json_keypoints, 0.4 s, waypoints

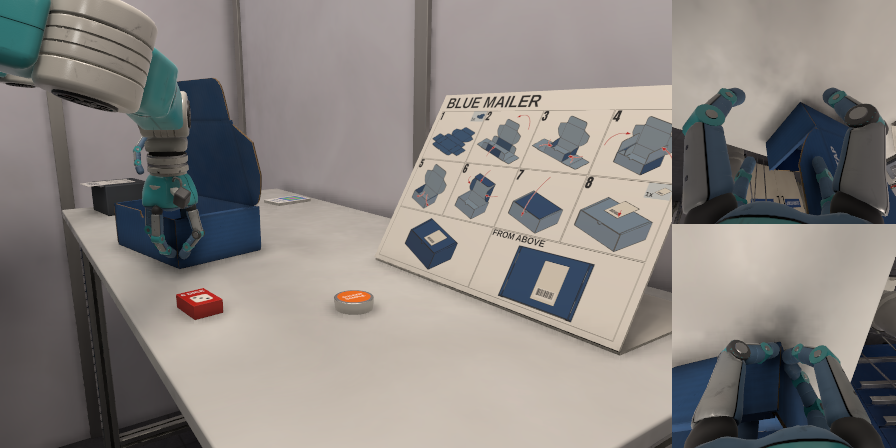R 447 -99 30, 1 8 -100, -67 74 5, 12, tips 0 -16 121, 7 0 118, 0 9 119, -13 0 120. L 535 248 129, 2 -34 -94, 100 4 0, 107, tips 0 60 123, 60 0 123, 0 -60 123, -60 0 123. Base. Camera 247 -930 244, 50 84 -21, 85 -52 -2
{"right": {"points": [445.8, -108.9, 149.2, 457.3, -111.2, 28.7, 436.3, -87.8, 30.4], "thumb": [0.0, -16.3, 121.2], "index": [7.0, 0.0, 118.5], "middle": [0.0, 8.6, 119.2], "ring": [-12.6, 0.0, 119.9]}, "left": {"points": [532.6, 288.7, 242.3, 598.1, 250.2, 129.8, 471.1, 245.6, 129.2], "thumb": [0.0, 60.3, 123.0], "index": [60.1, 0.0, 123.0], "middle": [0.0, -60.2, 123.3], "ring": [-59.8, 0.0, 123.2]}, "base": [0.0, 0.0, 0.000]}

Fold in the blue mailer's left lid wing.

{"right": {"points": [446.1, -108.8, 149.0, 466.2, -120.1, 28.0, 428.9, -79.0, 30.8], "thumb": [0.0, -26.2, 122.7], "index": [22.8, 0.0, 122.3], "middle": [0.0, 23.1, 122.5], "ring": [-26.1, 0.0, 122.9]}, "left": {"points": [532.4, 288.6, 242.4, 598.0, 250.1, 129.9, 470.9, 245.6, 129.3], "thumb": [0.0, 60.5, 123.7], "index": [59.7, 0.0, 123.4], "middle": [0.0, -60.4, 123.3], "ring": [-60.3, 0.0, 123.3]}, "base": [0.3, 0.0, 0.000]}
